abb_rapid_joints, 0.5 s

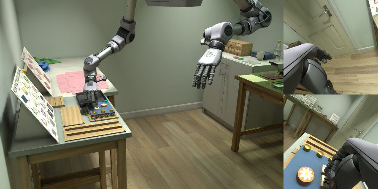R joints -16 21 84 86 -49 -87, 329 -251 47, 18 30 -93, 63 70 35, 0, tips 21 44 80, 20 45 124, 5 44 75, -11 40 66, -27 37 60. L joints -55 25 143 -1 -51 26, 217 313 265, 0 0 -100, -100 0 0, 96, tips 15 12 123, 26 -105 124, 5 -106 125, -16 -106 122, -40 -102 103. Torso joints 785. Base. Camera 1218 812 595, -72 -60 -33, -64 77 0
T_ROB_R: MoveAbsJ [-15.5,20.5,83.9,86.3,-48.9,-86.7], vmax, fine, tool0;
T_ROB_R: g_MoveTo 0.0;
T_ROB_R: Set_thumb [21.5,43.8,80.4];
T_ROB_R: Set_index [20.3,45.4,123.8];
T_ROB_R: Set_middle [5.0,43.8,74.5];
T_ROB_R: Set_ring [-11.3,40.2,65.9];
T_ROB_R: Set_little [-26.9,37.2,60.0];
T_ROB_L: MoveAbsJ [-55.5,25.5,143.0,-1.4,-50.8,26.3], vmax, fine, tool0;
T_ROB_L: g_MoveTo 96.0;
T_ROB_L: Set_thumb [15.0,12.0,123.1];
T_ROB_L: Set_index [25.9,-105.4,124.4];
T_ROB_L: Set_middle [5.0,-106.2,125.3];
T_ROB_L: Set_ring [-16.1,-106.3,121.7];
T_ROB_L: Set_little [-39.7,-102.0,103.2];
Set_torso [784.6];
Set_base [0.0,0.0,0.0];

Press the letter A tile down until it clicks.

T_ROB_R: MoveAbsJ [-16.3,20.7,86.3,83.9,-48.5,-83.8], vmax, fine, tool0;
T_ROB_R: Set_thumb [22.4,44.9,81.1];
T_ROB_R: Set_index [20.3,46.6,124.0];
T_ROB_R: Set_middle [5.0,43.7,74.4];
T_ROB_R: Set_ring [-11.1,40.2,65.8];
T_ROB_R: Set_little [-26.9,37.0,60.2];
T_ROB_L: MoveAbsJ [-55.5,25.6,143.2,-1.4,-51.0,26.4], vmax, fine, tool0;
Set_torso [783.7];
Set_base [0.1,0.1,0.0];
